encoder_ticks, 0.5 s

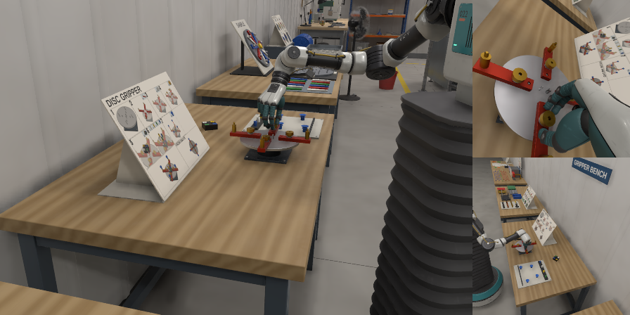R joints 7 55 90 83 -74 -54, 424 -445 911, 0 -1 -100, 62 78 -1, 31, tips 15 24 124, 24 70 126, 6 70 125, -10 40 66, -21 39 59. Torso joints 412. Base. Camera 680 933 1327, -8 -93 -36, -100 9 1
2131,2671,3075,2996,1204,1437,31,15,24,124,24,70,126,6,70,125,-10,40,66,-21,39,59,412,0,0,2048

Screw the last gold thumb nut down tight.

2402,2510,2811,2869,777,924,30,15,24,124,24,70,126,6,70,125,-10,40,65,-21,39,60,412,0,0,2048
